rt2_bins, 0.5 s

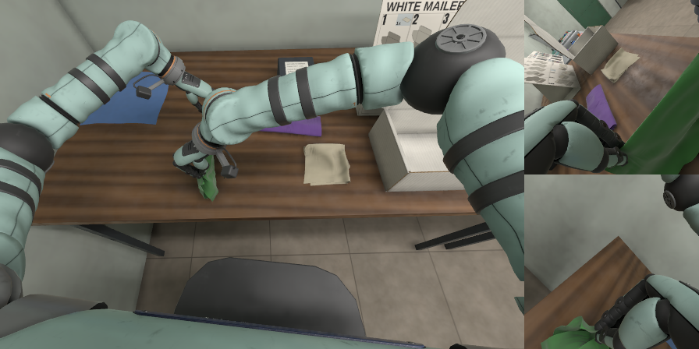R 359 187 111, 0 0 -100, -10 100 0, 0, tips 11 31 104, 17 35 103, 3 38 105. L 547 205 111, 0 0 -100, -9 100 0, 0, tips 12 -34 105, 18 -42 105, 4 -41 105. Base. Head 6 54. Camera 132 9 564, 47 6 -88, 10 -100 -1

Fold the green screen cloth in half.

0 131 104 105 128 128 128 255 128 128 128 128 128 128 128 128 128 131 103 105 128 127 128 254 128 128 128 128 128 128 128 128 128 128 128 128 128 128
